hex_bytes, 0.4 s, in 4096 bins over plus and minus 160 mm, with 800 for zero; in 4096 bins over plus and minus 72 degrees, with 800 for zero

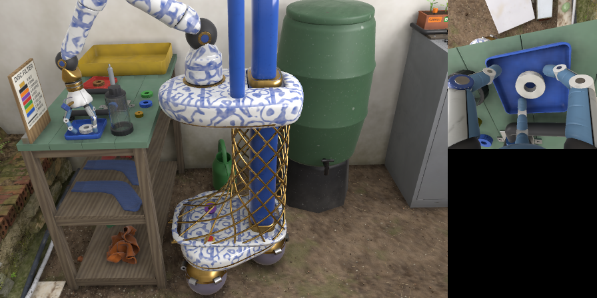R -532 702 1318, 10 99 -9, -75 14 64, 78, tips 0 -47 147, 40 23 146, -41 23 147. Base. Camera 1528, -2 53 85, 100 3 0

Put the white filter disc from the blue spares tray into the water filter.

7FD7FF80880080080082380080080078C7BE8018817C1800800800800
